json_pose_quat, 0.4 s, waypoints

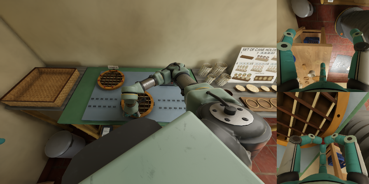R 335 -133 51, 0 0 -100, -85 52 0, 7, tips 0 -11 132, 11 6 132, -10 6 132. L 358 402 316, 0 0 -100, 0 -100 0, 142, tips 0 82 147, 71 -41 147, -71 -41 147. Base. Head -30 53. Camera 89 -36 645, 52 -31 -80, -51 -86 0
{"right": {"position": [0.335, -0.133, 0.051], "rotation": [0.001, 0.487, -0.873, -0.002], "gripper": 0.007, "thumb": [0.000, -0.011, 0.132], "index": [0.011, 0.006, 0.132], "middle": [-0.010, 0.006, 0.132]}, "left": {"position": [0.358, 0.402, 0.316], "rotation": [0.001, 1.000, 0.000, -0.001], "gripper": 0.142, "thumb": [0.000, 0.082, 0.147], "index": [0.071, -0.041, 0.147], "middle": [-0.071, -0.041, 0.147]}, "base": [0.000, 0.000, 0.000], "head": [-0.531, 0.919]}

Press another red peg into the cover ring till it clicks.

{"right": {"position": [0.335, -0.133, 0.039], "rotation": [0.001, 0.487, -0.874, -0.002], "gripper": 0.000, "thumb": [0.000, 0.002, 0.122], "index": [-0.009, -0.004, 0.115], "middle": [0.009, -0.005, 0.115]}, "left": {"rotation": [0.000, 1.000, 0.000, 0.000]}, "base": [0.000, 0.000, 0.001]}
